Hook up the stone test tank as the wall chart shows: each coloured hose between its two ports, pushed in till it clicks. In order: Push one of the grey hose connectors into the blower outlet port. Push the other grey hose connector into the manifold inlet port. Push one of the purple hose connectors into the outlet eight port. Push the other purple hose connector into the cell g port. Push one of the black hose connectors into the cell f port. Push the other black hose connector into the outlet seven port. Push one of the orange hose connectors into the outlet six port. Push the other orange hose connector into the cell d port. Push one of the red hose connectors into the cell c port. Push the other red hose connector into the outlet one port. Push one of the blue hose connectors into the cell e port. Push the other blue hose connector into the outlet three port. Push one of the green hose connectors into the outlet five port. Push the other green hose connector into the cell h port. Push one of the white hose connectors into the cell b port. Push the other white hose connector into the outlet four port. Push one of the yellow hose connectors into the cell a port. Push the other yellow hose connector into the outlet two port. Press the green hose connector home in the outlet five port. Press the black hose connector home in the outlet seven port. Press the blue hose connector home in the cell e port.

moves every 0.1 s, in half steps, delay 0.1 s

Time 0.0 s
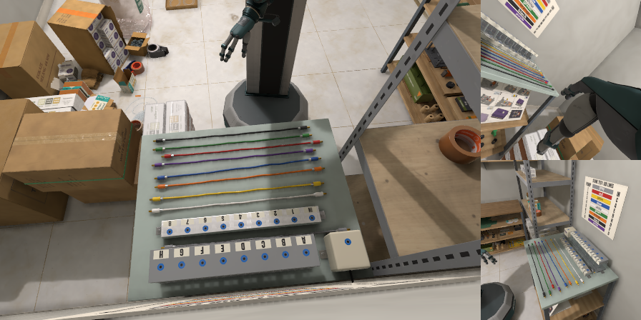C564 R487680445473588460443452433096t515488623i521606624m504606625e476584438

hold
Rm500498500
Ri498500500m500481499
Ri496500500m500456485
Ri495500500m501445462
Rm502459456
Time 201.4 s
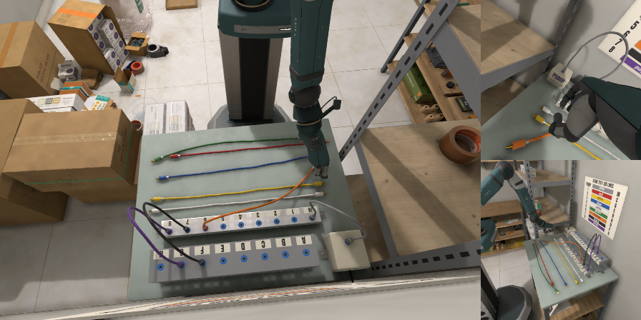C564 R556681329516599498518495402008t518530607i518564608m506543574e527551391

R540546493501488504500
R518532499
R506510500
hold
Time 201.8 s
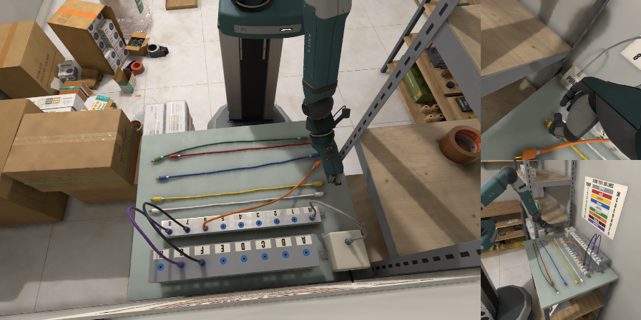C564 R562688328514599500523496403008t518530607i518564608m506543574e530556388

hold
hold
R488518522496488509500t500499500i500501500
R474538547491474519500
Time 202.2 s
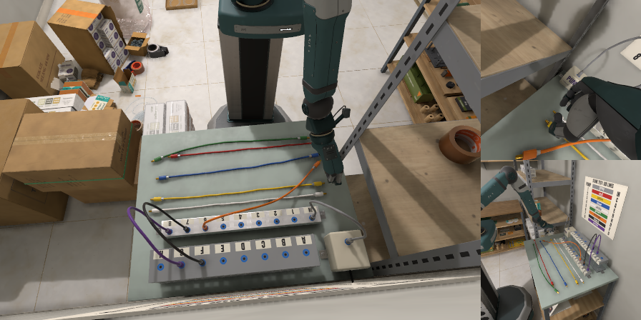C564 R561689330511599499526496404008t518530607i518564608m506543574e530557388

R469546557490468524500
R470544553492470523500
R480528533496482514500
hold
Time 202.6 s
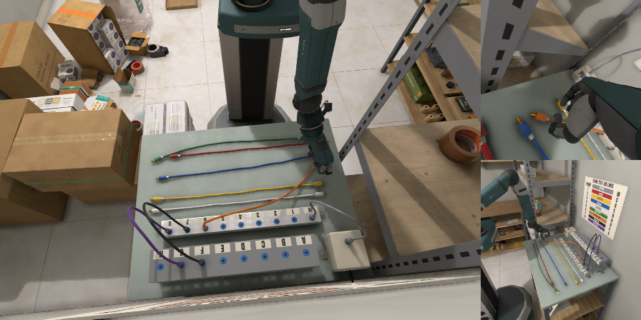C564 R555697340498600494544496411010t518530607i518565608m506543574e531560387

hold
R500500500500500500500
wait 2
R498516501
R499532502501502498500
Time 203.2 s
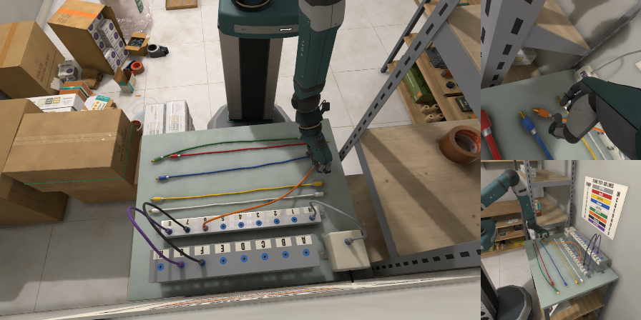C564 R554699340497600494545496411010t518530607i518565608m506543574e532562386

R498536501
R500530500
R500526500
R500524500
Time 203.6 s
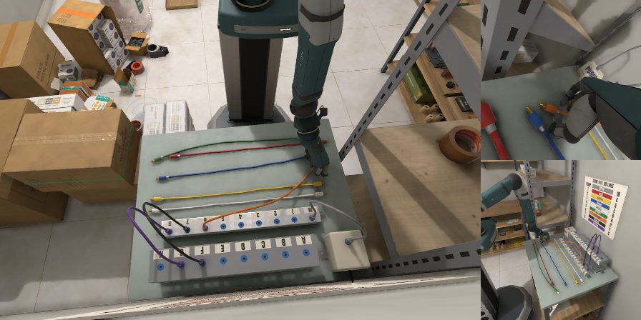C564 R554706340498600494544496410010t518529607i518565608m506543574e533568383

R500516500500500500500
hold
hold
hold
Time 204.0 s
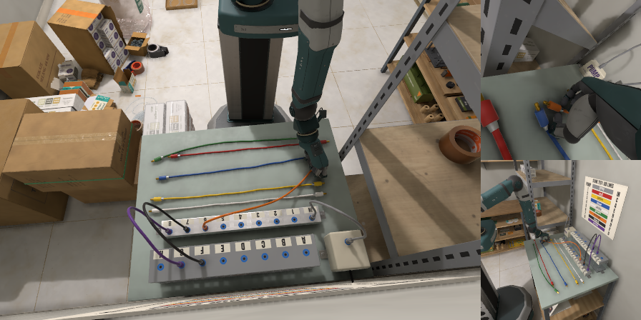C564 R554707340497600495544496410010t517530607i518565608m506543574e533569382

Rt500505500i500495500
hold
Ri500495500
Ri500495500
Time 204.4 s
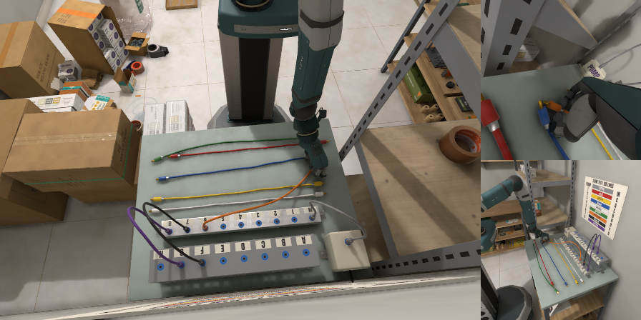C564 R554707340497600495544497410005t517532607i518561608m506543574e533569382

Ri500495500
Rt500499500i500495500
Ri500499499
Rt501505497i501495497m500500499
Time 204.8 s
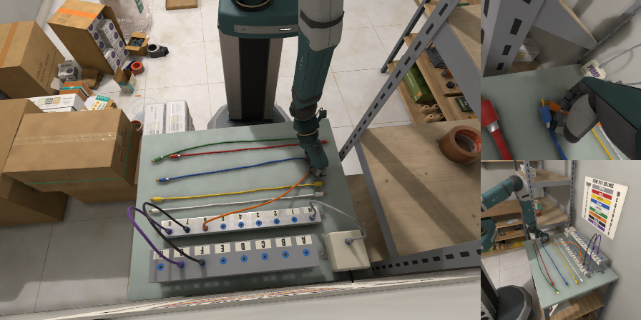C564 R554707340498600495544496410003t517532607i519556608m506543574e533569382

Rt502511495i502491495m500500497
Rt502514494i502489494
Ri502490495m500500497
Rm500500497
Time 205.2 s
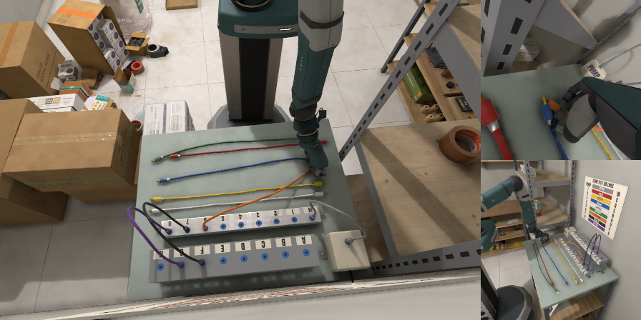C564 R554707340497600495544496410000t518536605i521553606m506543571e533569382

Rt502512494i501490494m500500497
Ri502489494m500500497
Rm500500497
R499500498m500500497
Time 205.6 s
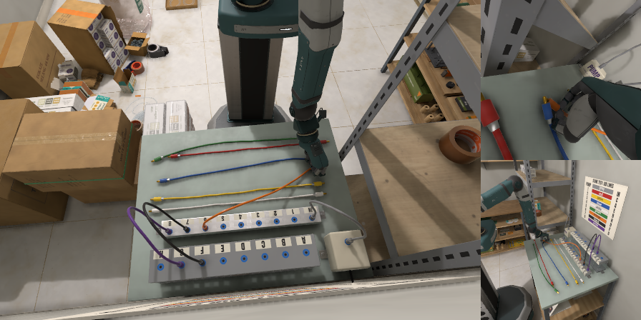C564 R554707340498600495544496410000t518536606i520553607m506543567e533569382

R498484501t502512493m500500497
R498466501
R495454497498500501500t501513493i501489493m500501498
R490448495494498502500
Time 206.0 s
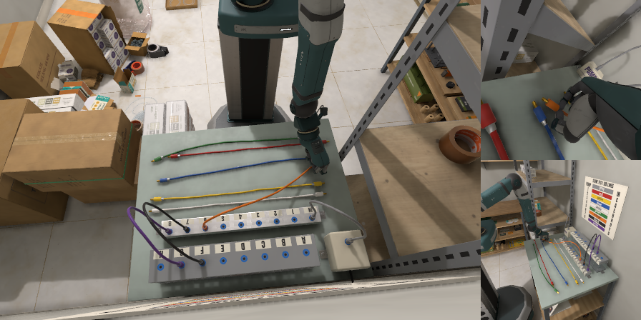C564 R554702340497600494544496410000t518536606i520553607m506544564e532564384

R476436488484488509500
R461426480472476519500
R447426476466474527500
R438432472465476529500
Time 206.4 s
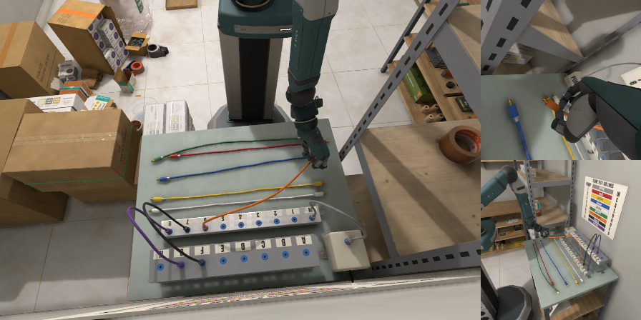C564 R548689337490597479555488417000t518536606i520553607m506544563e528556388

R426442469463480532500
R418454468462484534500
R410464464465486537500
R407472460466490539500
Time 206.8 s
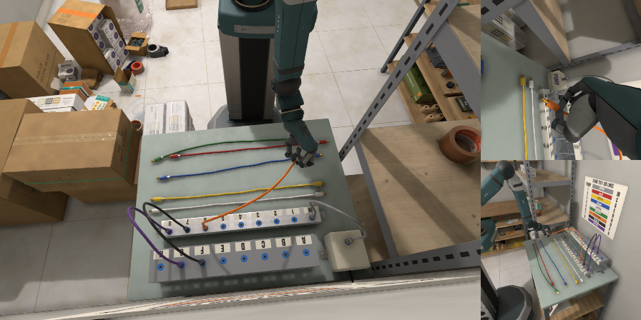C564 R532676329473583452570482431000t518537606i520553607m506544563e520549391

R407476458466492541500
R407476454467494543500
R412476449468496547500
R417480443470496548500
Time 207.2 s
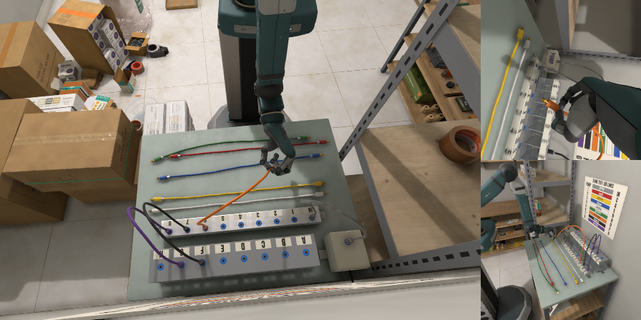C564 R512670319454557432578490438000t518537606i520553607m506544563e511552387

R430484433474498541500
R445488426480500533500
R463492423487502520500
R477496421492502507500
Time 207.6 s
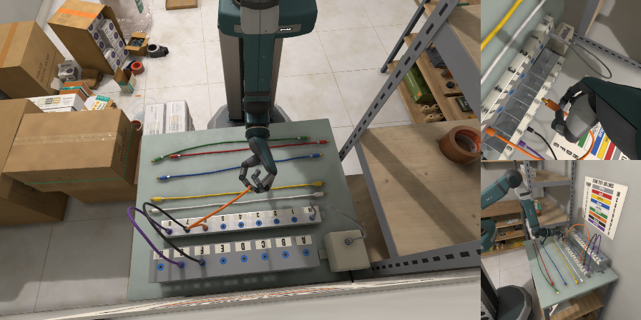C564 R498665304442531424580502440000t518537606i520553607m506544563e505558382

R489498420494502500500
R495500420
R500502421498500499500
R500502423498500499500
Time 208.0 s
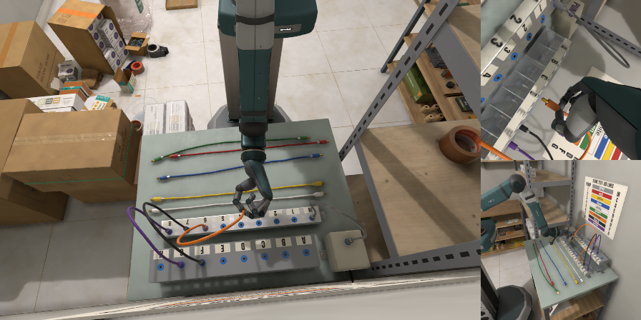C564 R495665287441527424579501439000t518537606i520553607m506544563e503564378

R500504427498500499500
R500502429
R501502431
R499504434502500499500
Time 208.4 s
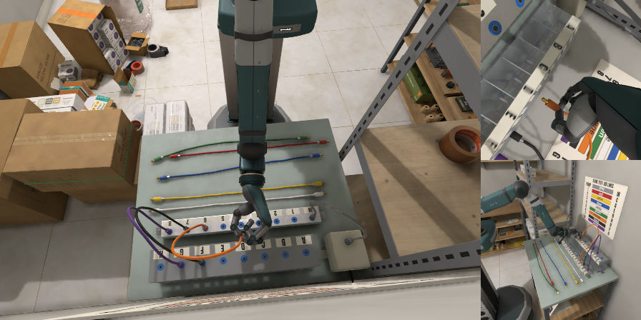C564 R494665271440525424578500438000t518537606i520553607m506544563e502572375

R500510442
R503512453
R505508474499500498500
hold
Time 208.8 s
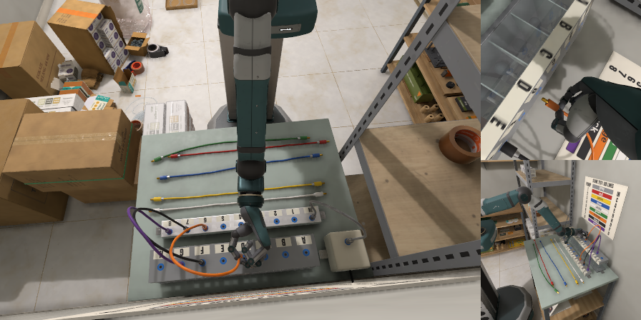C564 R493667260440526424578500438000t518537606i520553607m506544563e502580372

hold
hold
R502502499
hold
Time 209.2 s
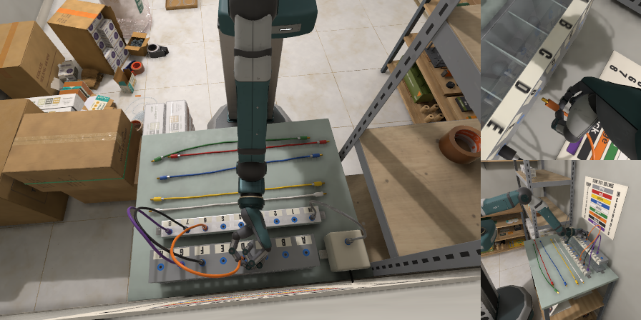C564 R493668260440526424578500438000t518537606i520553607m506544563e502581372

hold
hold
R507506496500498500500
R513514494
R510516497
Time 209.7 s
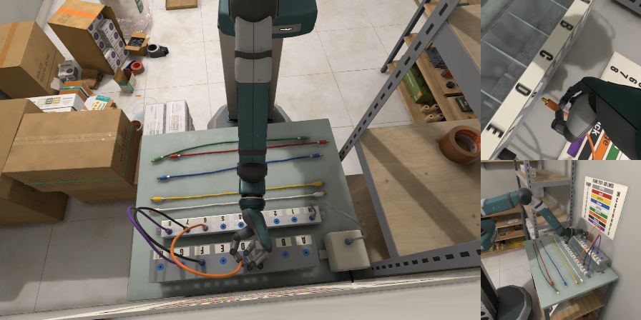C564 R494669259440526424579500438000t518537606i520553607m506544563e502582371

R503516503
R501510504
R501508504
hold
